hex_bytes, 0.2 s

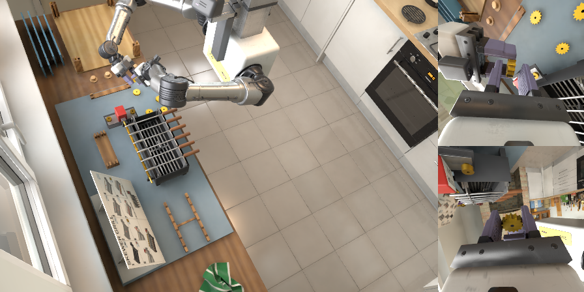R -192 1395 1085, 69 58 -44, 54 0 84, 38. L -170 1370 1071, -48 82 31, 69 57 -44, 32. Base. Camera 2454, 14 87 47, 99 -16 0

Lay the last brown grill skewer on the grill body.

800800800800800800B368017FE8138007F5807FB4800800800
